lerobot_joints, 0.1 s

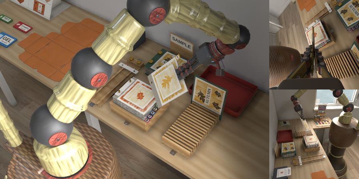R joints 26 45 -2 90 25 82 -100, 566 -124 1083, -28 60 -75, 80 -28 -53, 1. Torso joints 319. Base. Camera -253 -620 2075, 49 45 -75, 61 -79 -8
{"j1.pos": 25.6, "j2.pos": 44.8, "j3.pos": -2.1, "j4.pos": 90.1, "j5.pos": 25.4, "j6.pos": 82.1, "j7.pos": -99.6, "grip.pos": 1, "t1.pos": 319.3, "forward.pos": 0.0, "left.pos": 0.0, "turn_left.pos": 0.0}

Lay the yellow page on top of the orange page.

{"j1.pos": 26.5, "j2.pos": 47.0, "j3.pos": -1.2, "j4.pos": 89.8, "j5.pos": 29.1, "j6.pos": 84.6, "j7.pos": -96.1, "grip.pos": 0, "t1.pos": 319.3, "forward.pos": 0.0, "left.pos": 0.0, "turn_left.pos": 0.0}
